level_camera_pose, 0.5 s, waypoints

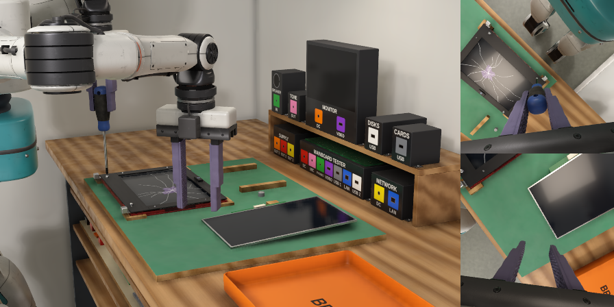R -61 391 1165, 0 100 0, 95 0 -30, 50. L -291 294 1563, 0 100 0, -97 0 26, 31. Base. Camera 489, 0 25 97, 100 2 0
R485598541500600500595500470050 L427573641500600500403500526031 B500500500

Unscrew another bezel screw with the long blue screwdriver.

L428574641500600500484500599000
